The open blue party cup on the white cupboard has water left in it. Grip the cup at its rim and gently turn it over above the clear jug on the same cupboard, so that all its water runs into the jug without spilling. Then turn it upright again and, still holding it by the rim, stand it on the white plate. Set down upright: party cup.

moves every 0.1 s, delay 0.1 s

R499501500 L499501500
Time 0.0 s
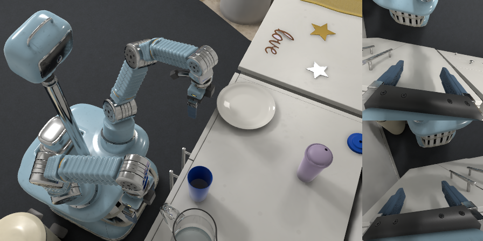C557 R474762341500600500545500589094e408743361 L520762432500600500545500590094e468744477

R499498500 L499498500
R499492500e500492500 L499492500e500492500
R500484501e500483500 L499484501e500483501
R500477501e500476500 L499477501e500476500
R499472501e504476501 L500472501e499476496
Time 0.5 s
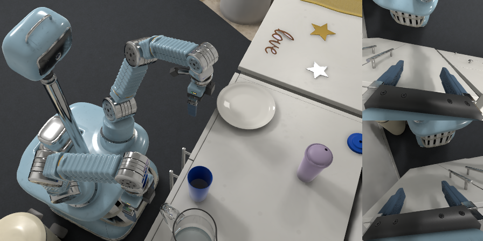C557 R474756341500600500545500589094e408738361 L520756432500600500545500590094e468739477

R499472500e504476501 L500472500e499476495
R499474500e502476501 L499474500e499476497
R499477500e500476500 L499477500e500476500
R499477501e500476500 L499476500e500476501
R499477500e500476500 L500477501e501476501
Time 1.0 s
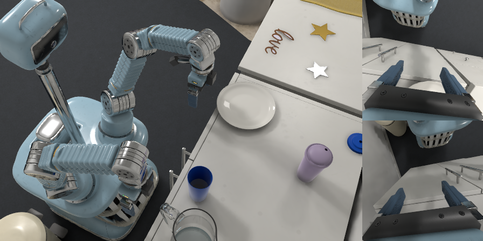C557 R474743341500600500545500589094e409726361 L520743432500600500545500590094e468727475

R499479500e499476500 L499479500e502477503
R499484500e495476499 L499484500e500477505
R499492501
L499498501
hold
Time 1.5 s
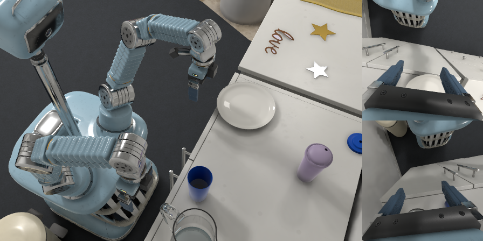C557 R474736341500600500545500589094e407717361 L520736432500600500545500590094e468719477

hold
L499500500
hold
R502498501499500498500 L499500503
R506494503498499495500 L498500509
R514488506495497490500 L497501519
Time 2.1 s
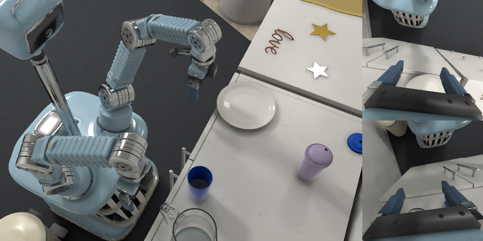C557 R475735341503600499544500590094e408717361 L520736433500600500545500590094e468719478

R523482510493496484500 L497501530
R531477513491495479500 L496500541
R535475514490494475500 L495500548
R536476515489493474500 L494500553
R536478516490493473500 L494500554
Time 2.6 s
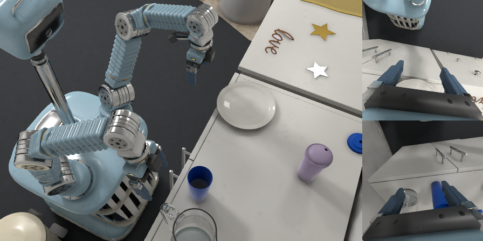C557 R488726346532594487537500593094e405717363 L518736450500600500545500589094e462718487

R536481516491494474500 L495500552
R534484516492494474500 L495501547
R529487514494494477500 L496501538
R521491511496495483500 L496501528
R512495506497497489500 L498500518
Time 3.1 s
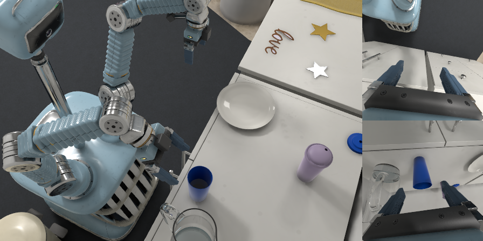C557 R504718353567572480528500596094e397716362 L516736472500600500545500589094e454719498

R505499503 L498500509
hold
hold
L500501499
hold
hold
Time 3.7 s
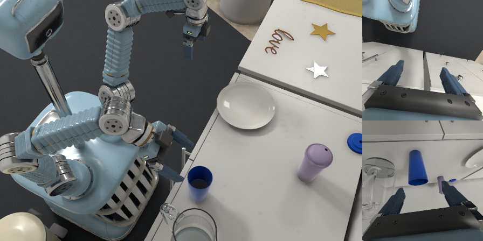C557 R507717354572567480526500596094e395716361 L516736476500600500545500590094e452719500

R499501500
L499501500
hold
R499501500
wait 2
R507501500499500497460
R516500500497499494460
R526501500496498492460
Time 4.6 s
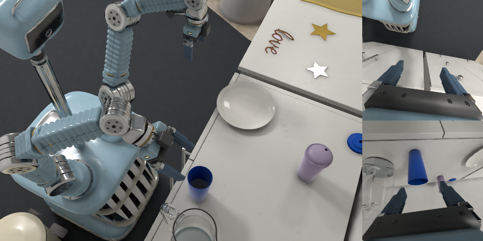C557 R510717354574564479526501597072e395716361 L516736476500600500545500590094e452719500

R530502499495498490460
R529507499495499491473
R523511499496499493500
R514515499498499496500
R506517498
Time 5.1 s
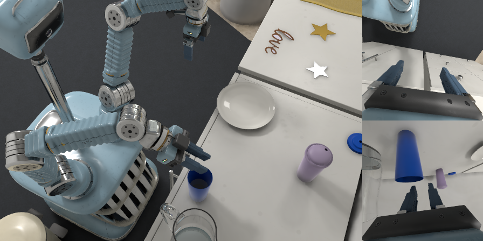C557 R521720354581554477524504597030e399716362 L516736476500600500545500590094e452719500

R501517499
R500516500500500500490
R499512501
R499508500
R499504500
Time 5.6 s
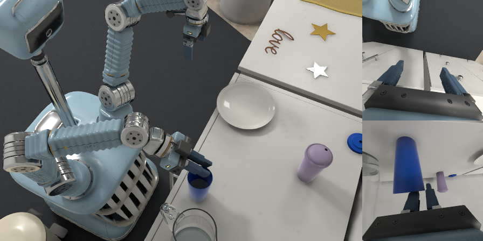C557 R522727353582553477524505597020e397716361 L516736476500600500545500590094e452719500

hold
hold
hold
R499500500500500500497
hold
R499501500500500500497
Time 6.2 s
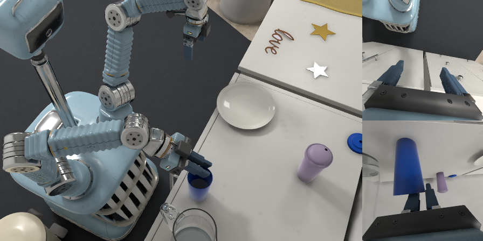C557 R522727353582553477524505597017e397716361 L516736476500600500545500590094e452719500

hold
R499501500500500500497
hold
R499500500500500500497
hold
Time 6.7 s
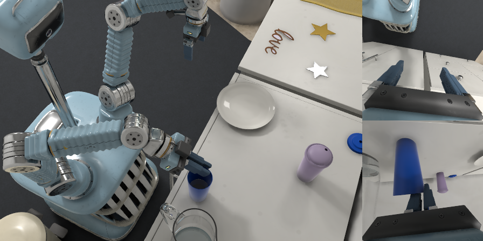C557 R522727353582553477524505597011e397716361 L516736476500600500545500590094e452719500

hold
hold
R500499500
R500497500500500499500
R500492500
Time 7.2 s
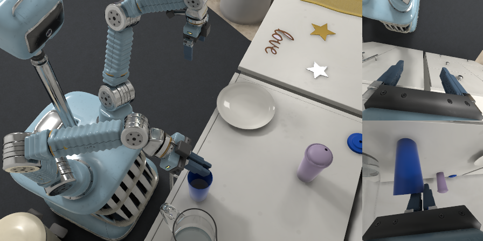C557 R523727353582553477524505597011e397716361 L516736476500600500545500590094e452719500

R499485500500501498500
R501476498500503496500
R503468495501505494500
R505465491502507493500
R507469487504510492500
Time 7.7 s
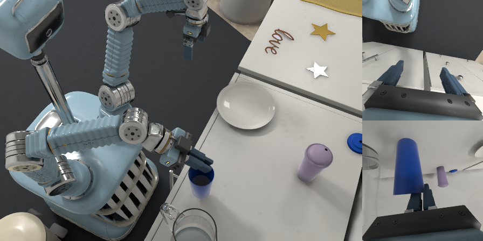C557 R523717352583549474528502596011e400716363 L516736476500600500545500590094e452719500

R509474485505512491500
R510478485505512491500
R509478485504512490500
R509479484504512490500
R508479484504512490500
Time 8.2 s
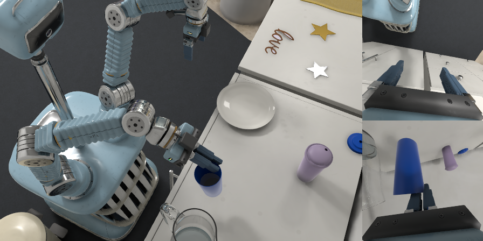C557 R528704345584539461546490588011e408716367 L516736476500600500545500590094e452719500

R507480483504511490500
R504482482505511490500
R501485482506509490500
R498490484507507491500
R495494485507505492500
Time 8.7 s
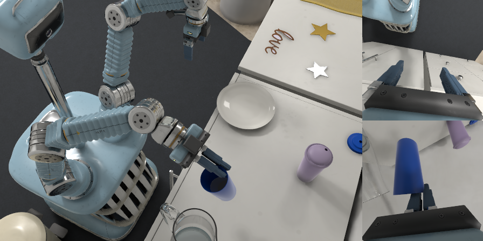C557 R531696336581530450557474578011e413717369 L516736476500600500545500590094e452719500

R494497489505504494500
R495499492504503496500
R497500496
hold
hold
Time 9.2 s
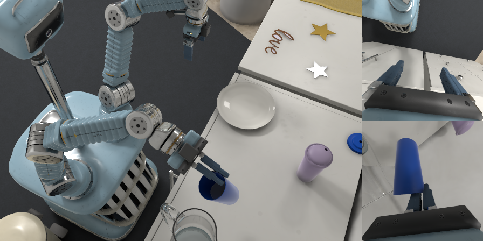C557 R529694332581527448559464572011e412717368 L516736476500600500545500590094e452719500

hold
R498498496501500497500
R497494491503501494500
R495489482506503489500
R495485477508503485500
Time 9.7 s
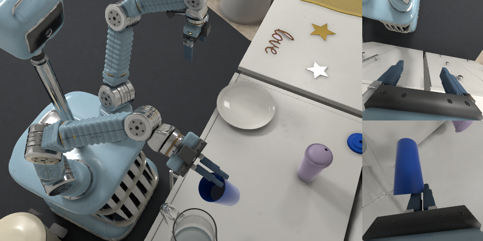C557 R529693330581525448558461571011e411717368 L516736476500600500545500590094e452719500

R494482472510503483500
R493481472511503482500
R493486476511503483500
R494491480510502484500
R495496485509501487500
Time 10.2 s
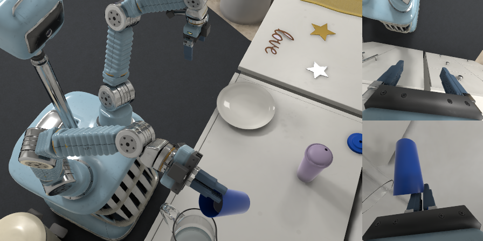C557 R526685318584512446547436560011e408717364 L516736476500600500545500590094e452719500

R495498489508501489500
R496499493507501491500
R496499495507501493500
R496499496506500493500
R496500496506500494500
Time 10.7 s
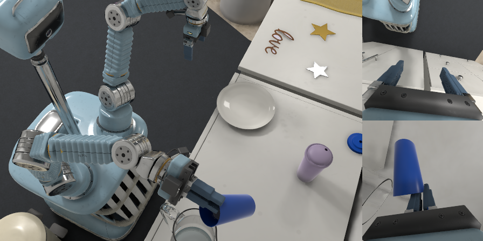C557 R524684313584504446535420549011e405717363 L516736476500600500545500590094e452719500

R496501496506500494500
R496500497506501494500e497499503
R496500497506501494500e497499503
R497500499506500494500e497499502
R497501498506500495500
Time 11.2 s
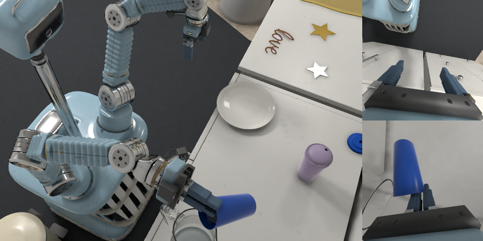C557 R523684311584500446527412540010e403716363 L516736476500600500545500590094e452719500

R496501498506500495500
R496501497507500495500
R496501497507500494500
R496501497507500494500
R496501498506500495500
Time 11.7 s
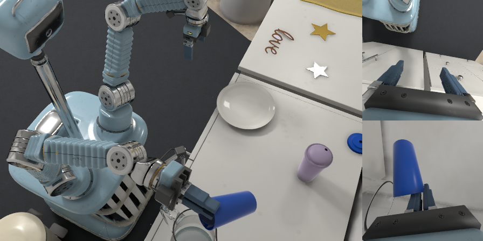C557 R522684310584499446518406530010e401716363 L516736476500600500545500590094e452719500

R496501498506500495500
R496501498507500495500
R496501497507500495500
R496501497507500495500
R497501497506500495500
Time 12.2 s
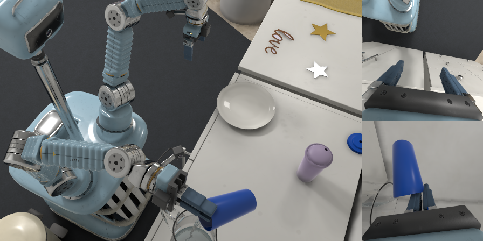C557 R520685308584498446510402520010e400716362 L516736476500600500545500590094e452719500

R497501498507500495500
R496501497507499494500
R495501497508499494500
R494501496508500493500
R494501496509500493500
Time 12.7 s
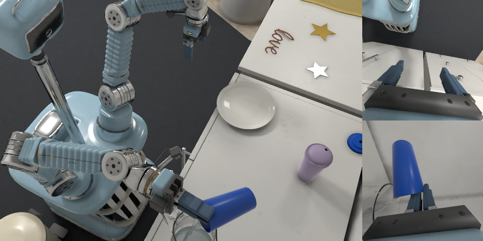C557 R518685307584497446501400508010e398716361 L516736475500600500545500590094e452719500

R494501495511500492500
R493500495513499491500
R492500495514499489500
R491499494515499488500
R493499495513499489500
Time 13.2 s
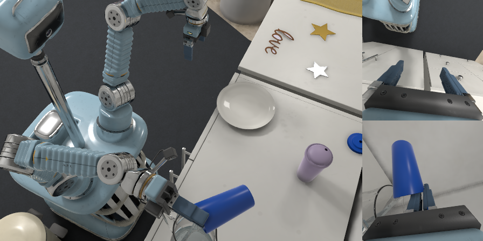C557 R515685304584495446486402488010e395717359 L516736476500600500545500590094e452719500

R495499496510499492500
R496500497508499494500
R496500498507499495500
R496501498507500495500
R498503498507500495500e501498506
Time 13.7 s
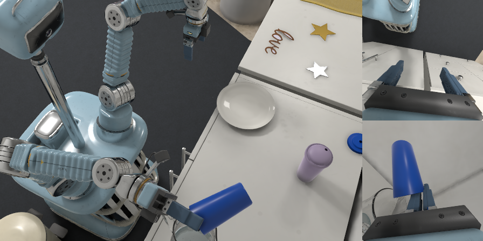C557 R514684303584493446475407473010e393717358 L516736476500600500545500590094e452719500

R498502497507499495500e503495518
R494500497511498491500
R489497495517498486500
R488499493521498482500
R489502493524498480500
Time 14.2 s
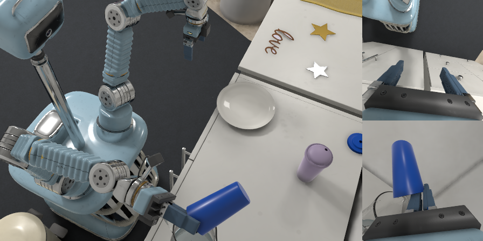C557 R511684301584490447461420454010e394714369 L516736476500600500545500590094e452719500

R489504494526497479500
R491505497525496480500
R493504500522496482500
R496502502515497487500
R498500502509499493500
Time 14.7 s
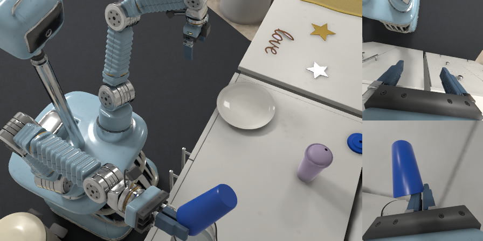C557 R507686299583484447446456428010e394714374 L516736475500600500545500590094e452719500

R499501501504499497500
hold
hold
hold
hold
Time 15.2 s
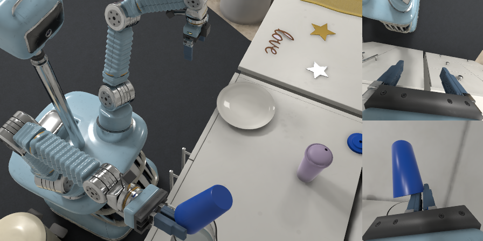C557 R507686300583482447444466424010e394714375 L516736476500600500545500590094e452719500

R501501499496501504500
R503500499490503509500
R507498500480504516500
R511496503472505522500
R513496506467505526500e511501496
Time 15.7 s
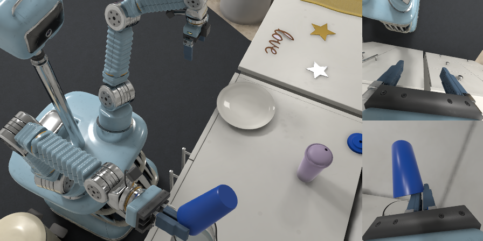C557 R509685300583486447448445434010e396714373 L516736476500600500545500590094e452719500

R514496511465505528500e512501498
R515498514464504529500
R516500515463504529500
R516502515463503528500
R516503517463502527500
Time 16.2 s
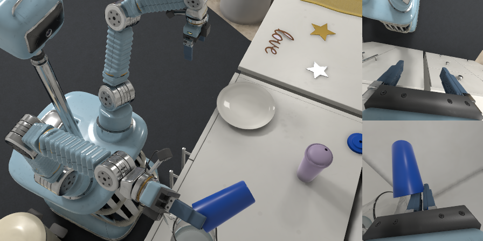C557 R517684305584494446483403484010e402714373 L516736475500600500545500590094e452719500

R515502516464501527500
R514500516463500527500
R512500518464499528500
R511503524466499530500
R511515537469497533500
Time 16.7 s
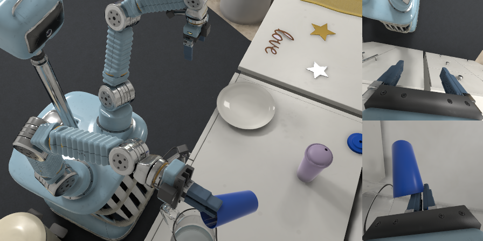C557 R524684313584502446529414543010e407715371 L516736475500600500545500590094e452719500

R511528549472495536500
R512532556474492536500
R515528559476490534500
R520521564479486526500
R523515571484482518497
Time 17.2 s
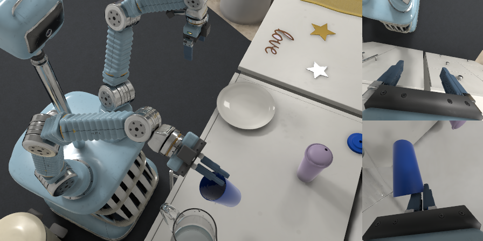C557 R531696338582527450557469576010e413716377 L516736476500600500545500590094e452719500

R522513576490479511500
R520513578494479507500
R518514578497478505500
R518513578498478504500
R517513577498478504500
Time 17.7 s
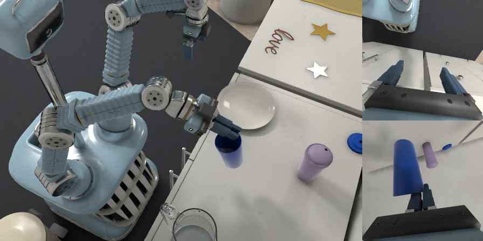C557 R542702374590536475531489594009e419717382 L516736476500600500545500590094e452719500

R517514579498477503500
R516514578498478503500
R515514575498479503500
R514516568497481503500
R513520559497483503500
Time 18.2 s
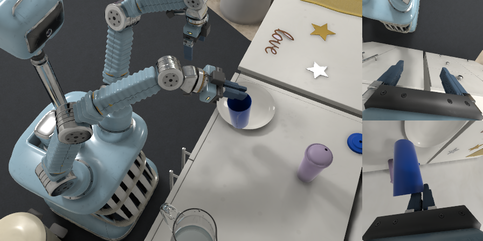C557 R551709412591541506496494600009e431723390 L516736476500600500545500590094e452719500

R511523545498486504500
R509525535499489504500
R507524522499493504500
R505523515499496504500
R503520507499498503500
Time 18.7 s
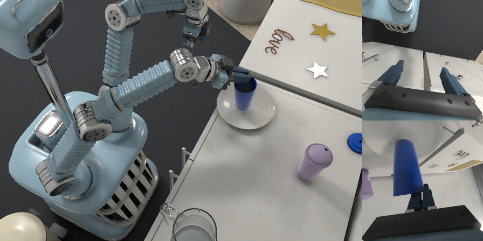C557 R557720430585547521478496597009e439728394 L516736476500600500545500590094e452719500

R502517504499499502500
R501511501499499502500
R500507501
R500506500
hold
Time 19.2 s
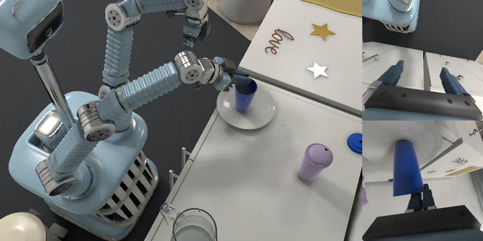C557 R557725432583550522476496597009e440728394 L516736476500600500545500590094e452719500

R501506498500501501500
hold
hold
hold
hold
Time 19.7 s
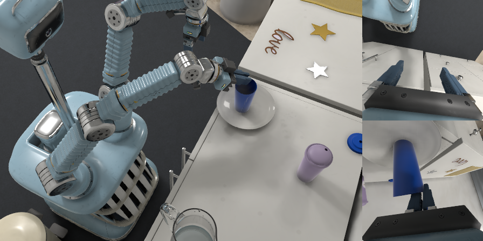C557 R557725433584550522476496597009e440729394 L516736476500600500545500590094e452719500

hold
hold
hold
hold
hold
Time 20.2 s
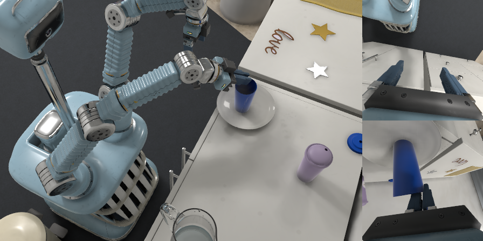C557 R557725433584550522476496597009e440729394 L516736476500600500545500590094e452719500

R500506499500500501521
hold
R500502499
hold
hold
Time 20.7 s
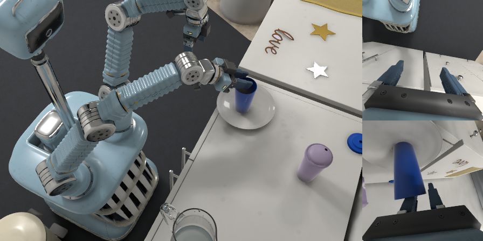C557 R558726432583551522476496597030e440729394 L516736476500600500545500590094e452719500

R499495500
R498489500500500500540
R498482500500500500540
R497477499500500500540
R495475498500500500540
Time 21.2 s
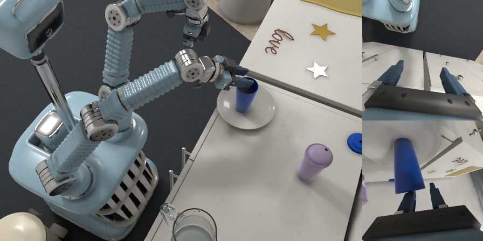C557 R558721432583551522476496597051e445732397 L516736476500600500545500590094e452719500

R486476495500501500536
R475479493
R465482491500500499500
R461488489
R459493489
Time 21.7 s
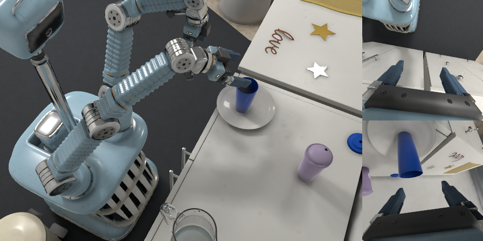C557 R550712430583551521477496597094e440729395 L516736476500600500545500590094e452719500

R462496490
R471498492
R481499495
R490500497
hold
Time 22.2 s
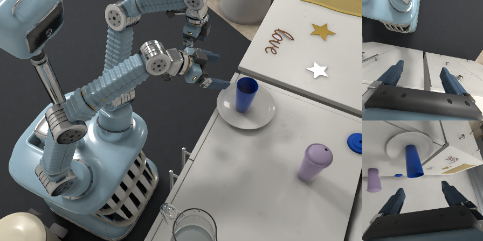C557 R534709426583551522477496597094e420718386 L516736476500600500545500590094e452719500

hold
hold
hold
hold
hold
